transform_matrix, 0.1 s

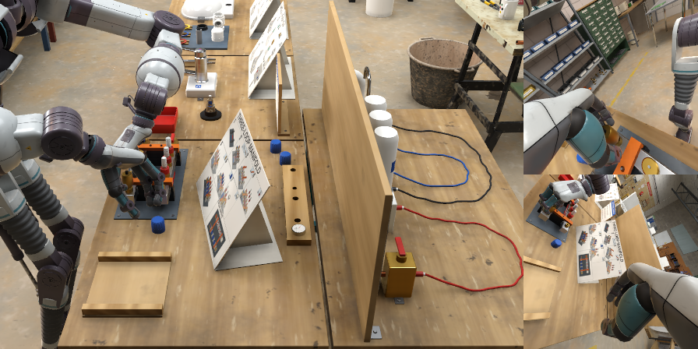R 490 -581 337, 38 -30 -88, 57 82 -3, 36, tips 21 30 153, 30 86 155, 5 87 155. L 361 -150 113, 0 1 -100, 54 84 1, 44, tips 22 -26 154, 30 -90 154, 5 -90 155. Base. Camera 732 -1712 1185, 2 83 -56, 100 -2 1
right matrix: -0.727 0.574 0.376 0.490 0.493 0.818 -0.296 -0.581 -0.478 -0.030 -0.878 0.337; gripper: 0.036; thumb: 0.021 0.030 0.153; index: 0.030 0.086 0.155; middle: 0.005 0.087 0.155
left matrix: -0.841 0.540 0.001 0.361 0.540 0.841 0.014 -0.150 0.007 0.013 -1.000 0.113; gripper: 0.044; thumb: 0.022 -0.026 0.154; index: 0.030 -0.090 0.154; middle: 0.005 -0.090 0.155
base: 0.000 0.000 0.000

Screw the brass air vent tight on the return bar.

right matrix: -0.727 0.575 0.375 0.490 0.493 0.818 -0.297 -0.582 -0.477 -0.031 -0.878 0.336; middle: 0.005 0.086 0.155
left matrix: -0.976 0.216 0.001 0.359 0.216 0.976 0.002 -0.150 0.000 0.002 -1.000 0.113; index: 0.030 -0.091 0.154; middle: 0.005 -0.091 0.155
